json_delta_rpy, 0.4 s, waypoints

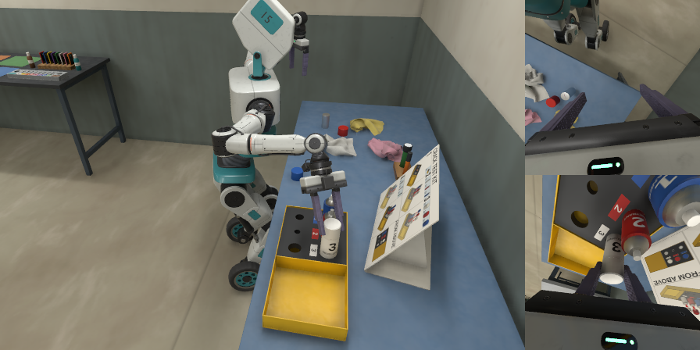R 195 -781 148, 10 -57 -82, 98 17 0, 50. L 314 344 257, 0 0 -100, -31 95 0, 128. Base. Camera -90 -1537 888, 9 82 -57, 99 -12 -1

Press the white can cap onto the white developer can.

{"right": {"position": {"x": 0.1, "y": 0.6, "z": 7.7}, "rotation": {"roll": 0.5, "pitch": -0.1, "yaw": 0.3}, "grip": 0.36}, "left": {"position": {"x": 0.6, "y": -1.4, "z": 0.3}, "rotation": {"roll": -0.1, "pitch": -0.2, "yaw": 0.4}}}
